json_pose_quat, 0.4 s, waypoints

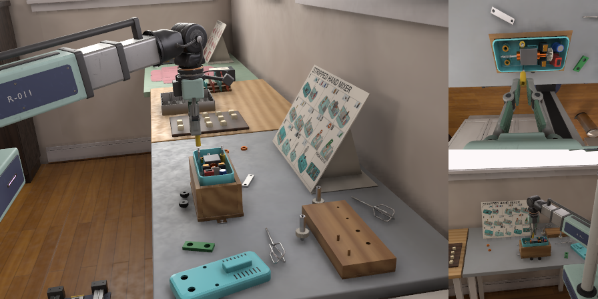R 559 309 200, 0 0 -100, 1 -100 0, 12. Base. Camera 493 -791 562, 12 93 -36, 99 -14 -5
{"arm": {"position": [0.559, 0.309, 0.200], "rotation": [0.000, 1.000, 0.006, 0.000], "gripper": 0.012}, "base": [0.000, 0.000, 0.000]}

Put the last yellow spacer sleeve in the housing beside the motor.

{"arm": {"position": [0.559, 0.308, 0.194], "gripper": 0.007}}
